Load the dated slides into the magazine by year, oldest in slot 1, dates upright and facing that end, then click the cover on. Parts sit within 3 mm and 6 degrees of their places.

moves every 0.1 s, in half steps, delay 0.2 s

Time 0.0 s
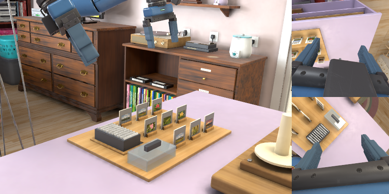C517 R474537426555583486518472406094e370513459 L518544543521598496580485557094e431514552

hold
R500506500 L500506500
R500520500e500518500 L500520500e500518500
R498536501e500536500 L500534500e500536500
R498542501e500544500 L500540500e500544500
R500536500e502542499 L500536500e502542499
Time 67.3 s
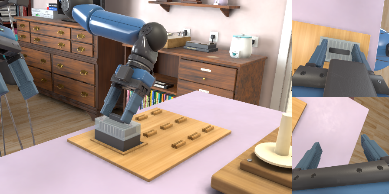C517 R447546389548581466485470406094e360525456 L484576443462581456424500565064e447511520

L501460502
L510438510
L517422520
L524420528
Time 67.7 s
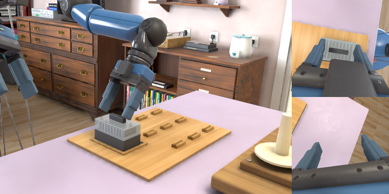C517 R447546389548581466485470406094e360525456 L485567444463581456424500565070e447512522

L525432530
L519450524
L513468516
L506484506
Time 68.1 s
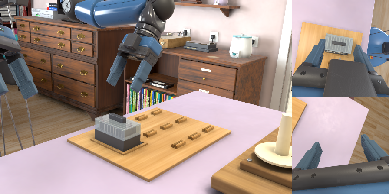C517 R447546389548581466485470406094e360525456 L489553449463582456424501565070e449512524

L501494502
hold
hold
hold
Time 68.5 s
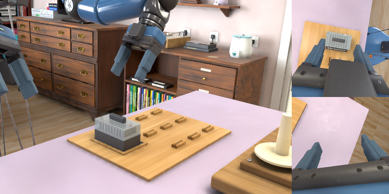C517 R447546389548581466485470406094e360525456 L491550450462581456424500565070e449512524

hold
hold
hold
hold
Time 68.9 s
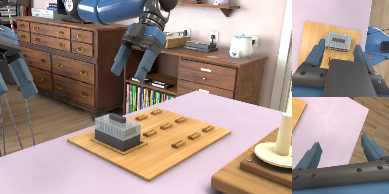C517 R447546389548581466485470406094e360525456 L491550450462581456424500565070e449512524

hold
hold
hold
hold
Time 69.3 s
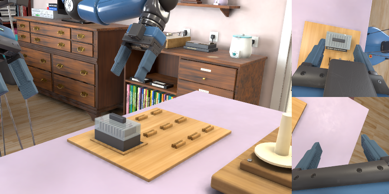C517 R447546389548581466485470406094e360525456 L491550450462581456424500565070e449512524

hold
hold
hold
hold
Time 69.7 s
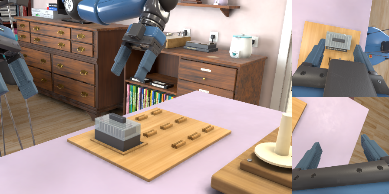C517 R447546389548581466485470406094e360525456 L491550450462581456424500565070e449512524

done
